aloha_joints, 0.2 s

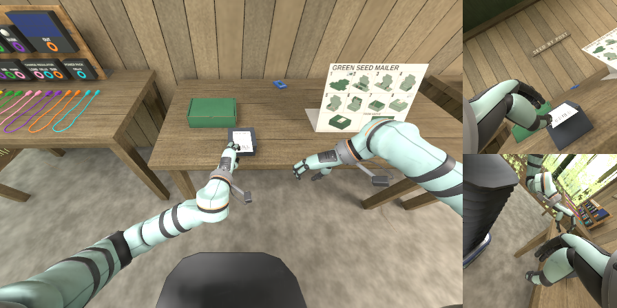R joints 27 70 -15 125 122 -85 -10, 379 -229 142, 0 0 -100, 17 99 0, 30, tips 13 18 104, 18 61 106, 3 61 105. L joints 30 18 -53 122 -16 -79 95, 467 -21 137, 66 -32 -68, -72 -3 -69, 22, tips 13 -23 104, 18 -58 105, 3 -58 105. Torso joints 222. Base. Head 0 44. Camera 151 -1 557, 61 0 -80, 0 -100 0
[0.521, 0.321, -0.924, 2.128, -0.278, -1.379, 1.658, 0.28, 0.013, -0.023, 0.104, 0.018, -0.058, 0.105, 0.003, -0.058, 0.105, 0.470, 1.223, -0.258, 2.181, 2.123, -1.490, -0.169, 0.38, 0.013, 0.018, 0.104, 0.018, 0.061, 0.106, 0.003, 0.061, 0.105, 0.222, 0.000, 0.000, 0.000, 0.001, 0.769]

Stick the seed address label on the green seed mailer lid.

[0.523, 0.358, -1.010, 1.981, -0.560, -1.229, 1.836, 0.00, 0.014, -0.035, 0.101, 0.018, -0.051, 0.103, 0.003, -0.054, 0.103, 0.469, 1.224, -0.257, 2.181, 2.124, -1.490, -0.170, 0.38, 0.013, 0.018, 0.105, 0.018, 0.061, 0.106, 0.004, 0.061, 0.105, 0.222, 0.000, 0.000, 0.000, 0.001, 0.769]
